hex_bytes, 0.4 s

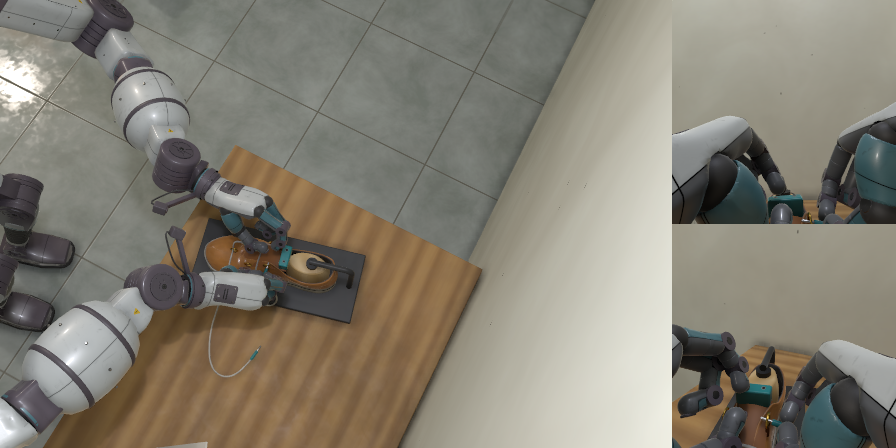R -61 1526 446, 35 84 41, 91 -20 -37, 0, tips 24 48 133, 28 67 135, 9 56 79. L -46 1498 494, 51 58 -63, -76 65 -1, 3, tips 24 -42 133, 27 -75 135, 9 -54 93. Base. Camera 1613, 5 94 34, 100 -5 0

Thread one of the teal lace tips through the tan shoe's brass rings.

8158067F87BD7E37A0FF480080080080080080080080080083081D80B79C66D911FA2800800800800800800800800800800800800
